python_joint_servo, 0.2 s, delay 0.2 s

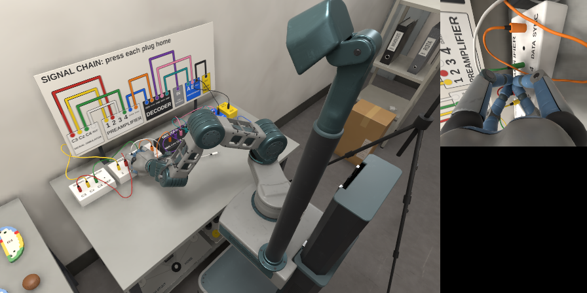R joints 35 -102 57 101 57 -8 -73, 631 219 79, 90 -1 -44, -30 73 -62, 2, tips 0 -13 155, 10 0 154, 0 8 153, -14 0 156. Torso joints 589. Base. Camera -173 575 965, 48 -54 -70, -71 -70 6
arm.servo_j([0.604, -1.779, 0.990, 1.760, 0.998, -0.145, -1.282])
arm.gripper.move(0.002)
arm.move_thumb(0.000, -0.013, 0.155)
arm.move_index(0.010, 0.000, 0.154)
arm.move_middle(0.000, 0.008, 0.153)
arm.move_ring(-0.014, 0.000, 0.156)
torso.move(0.589)
base.move(0.000, 0.000, 0.000)

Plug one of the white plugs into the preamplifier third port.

arm.servo_j([0.599, -1.776, 1.008, 1.754, 1.000, -0.151, -1.272])
arm.gripper.move(0.000)
arm.move_thumb(0.000, -0.004, 0.150)
arm.move_index(-0.002, 0.000, 0.146)
arm.move_middle(0.000, -0.002, 0.146)
arm.move_ring(0.002, 0.000, 0.146)
